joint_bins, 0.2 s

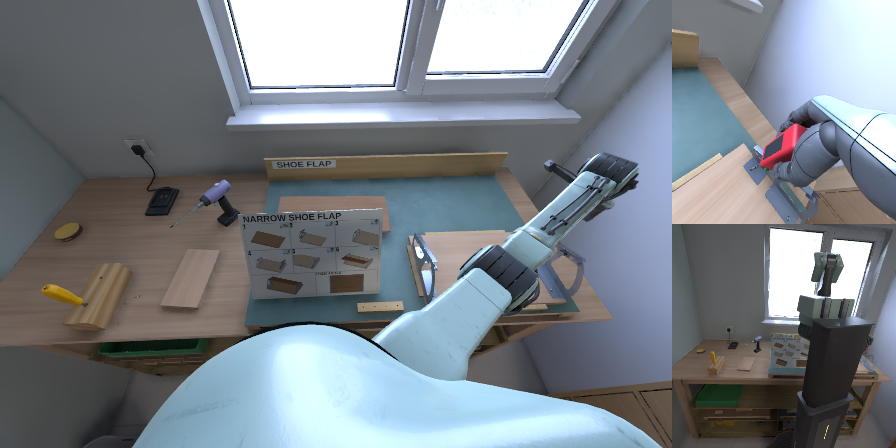R joints 73 61 47 -8 -73 13, 315 -799 224, 1 0 -100, 7 -100 0, 35, tips 13 29 148, 31 80 149, 10 85 150, -14 52 67. Torso joints 686. Base. Head -20 52. Camera 100 -24 799, 57 -21 -79, -34 -94 0

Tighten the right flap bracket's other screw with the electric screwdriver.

128 128 128 128 128 128 45 130 128 128 128 128 128 127 128 127 128 128 128 128 128 128 128 128 128
